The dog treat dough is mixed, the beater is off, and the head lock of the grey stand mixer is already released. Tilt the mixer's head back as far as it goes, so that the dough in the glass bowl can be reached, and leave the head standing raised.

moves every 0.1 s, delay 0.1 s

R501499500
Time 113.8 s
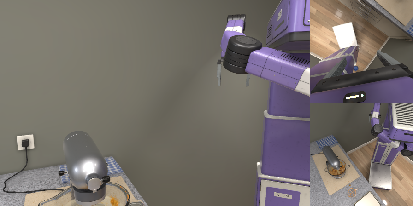C510 R590528522500600500406500535110e571494447

R494501496501500502500e497494492
R483504490502501505495e492489480
R471507482503501508500e486493471
R461510476503502510500
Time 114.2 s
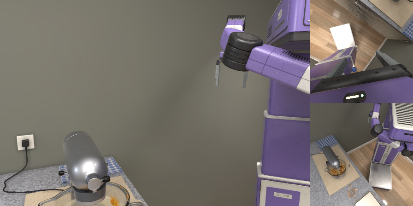C510 R584529519495600502407494536105e569492443

R456512471503502510500
R457512470503501510494
R458512469503501511500
R459512468503502511500
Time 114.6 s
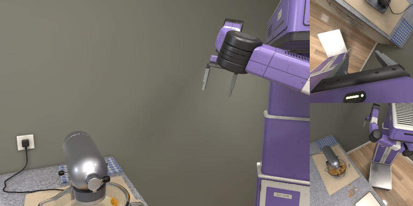C510 R565535507479598507410478537099e561493425

R460512466503502511500e487512453
R461512465504501511495
R462512465503501511500
R463512464503502511497
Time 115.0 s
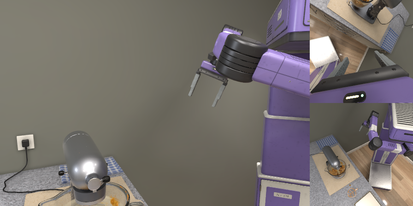C510 R547541492463592513416461538094e556497405

R464512463503502510500
R465512462503501510497
R467513461503501511500e504520449
R468513460504502511497
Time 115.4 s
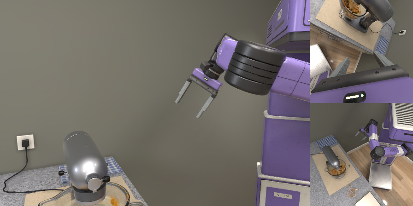C510 R530547476450584518424447538088e555502383

R469512459504502511500
R470512459503501511497
R472512458503501511500
R473512457503502511500
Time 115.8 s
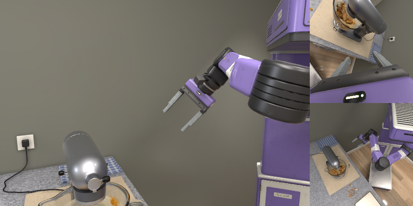C510 R516553458437574524435433536082e560512360

R474512457503502511500
R474512457504501511500
R475512456504501511500
R476513455503502511500
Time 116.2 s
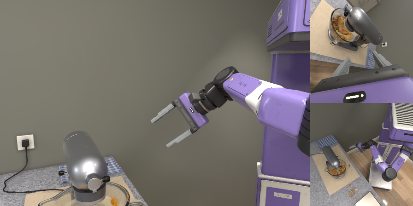C510 R504559438426561529448421534082e572524338

R477513455503502511500
R478512455504501511500
R479512455504501511500
R479513454503502511500
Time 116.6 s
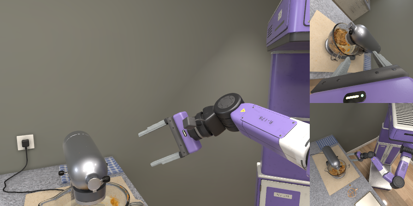C510 R494565418418547534463412530082e589539323

R478513454503502511500
R478513456504502510500e534535492
R478513461504502510500e527541501
R477512467503501510500e518539507
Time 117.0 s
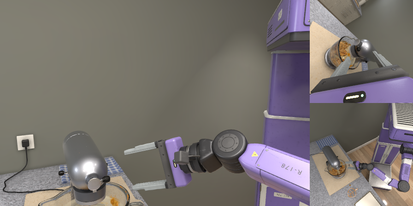C510 R484571398413531539478406527082e605553316

R478509479502500508500e507531510
R481506491502500506500e499524512
R488503499e497516510
R496500501e498507505
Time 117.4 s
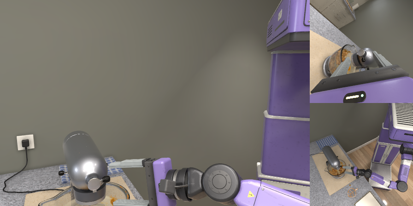C510 R475576391411521541488404524082e609566319

Re501503501
R501499500
hold
R493501505500500501500e494506507
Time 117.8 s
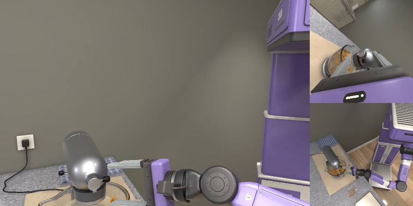C510 R474576391411520540489403524082e609568321

R483504512500500501493e485513516
R475506517e477511520
R472507518500500500487e474505520
R475505515e477502517
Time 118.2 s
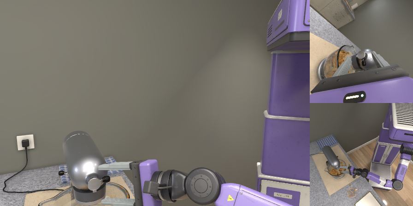C510 R465578396411520541489403523069e602571326

R482503510
R490501505
R496499503500500500468
R498499502
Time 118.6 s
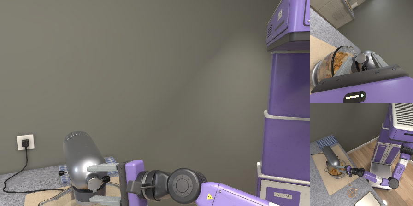C510 R458580400411520541489403524058e595571332

hold
hold
R498494504497500499500
R496486508496500498500
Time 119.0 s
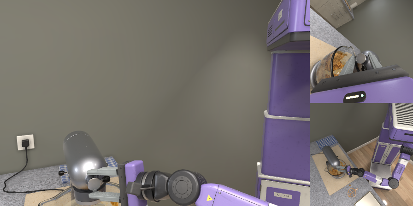C510 R458580400411518541490403522049e594571332

R494474513494500497500
R491464519492499497500
R489458525492500497500
R486455531492501498500
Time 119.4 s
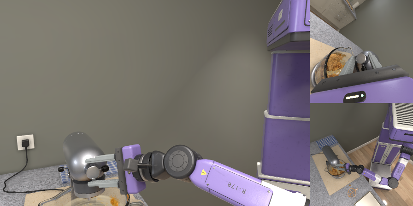C510 R457571403412527538485406531048e590564331

R484456536492501498500
R482460539493501498500
R482464540492501497500
R483469540491501496500
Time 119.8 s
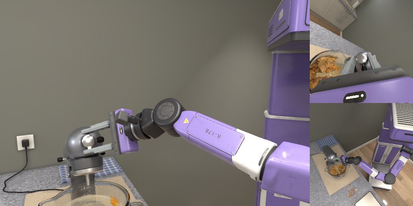C510 R451554414413535535481411542044e577546336

R482471540491501497500
R482474540492501497500
R483477538492500497492
R484480537494500498504
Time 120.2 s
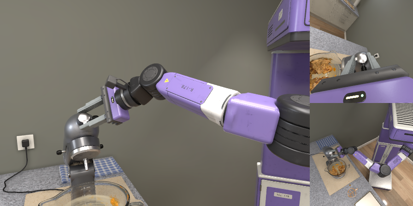C510 R445542429416545529475420554042e564527349

R486484532496501499500
R488487528497501499500
R490490523498500500500
R492492520500500501500
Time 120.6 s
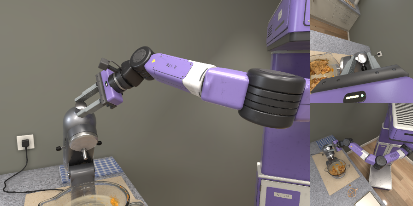C510 R439536441418553524471427563043e557516366

R494494514502500501500
R496495511502500501500
hold
R498497506
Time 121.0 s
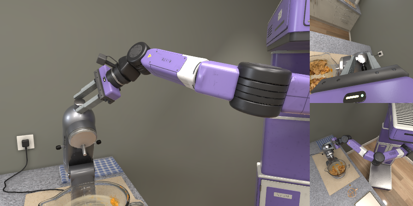C510 R438535445419555522470430565043e555513374

hold
hold
R498497506503501502523
hold
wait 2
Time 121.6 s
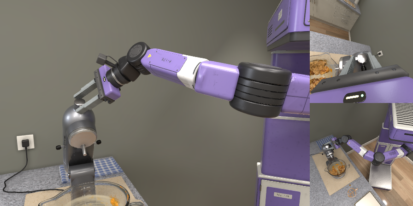C510 R437534446419554523471429564058e555513374

hold
hold
R506495498501500500516
R514491495
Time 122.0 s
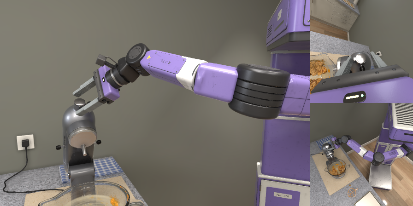C510 R437535447418553524472428563066e555514374

R524485491501500501522
R534478489
R540473489500500500507
R542472489
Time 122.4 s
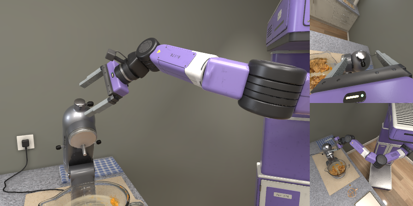C510 R446529443418552524472427562104e558511364

R538475489
R530481491
R519487495
R509494498
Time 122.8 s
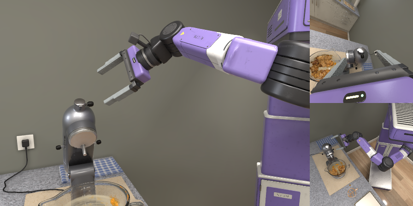C510 R462519438418552524472427562110e564504354

hold
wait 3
R502498501
R502497502
R502497501
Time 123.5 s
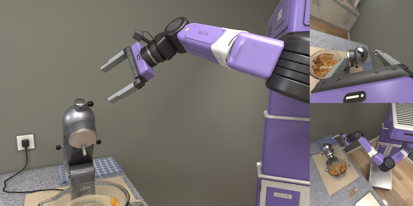C510 R464518438418552524472427562110e565503353

hold
hold
hold
hold
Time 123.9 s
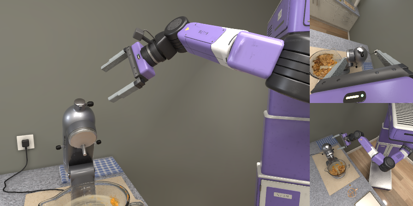C510 R464517438418552524472427562110e565503353

hold
hold
hold
hold
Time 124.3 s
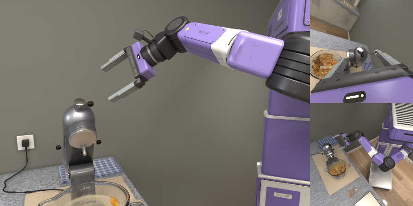C510 R464517438418552524472427562110e565503353

done
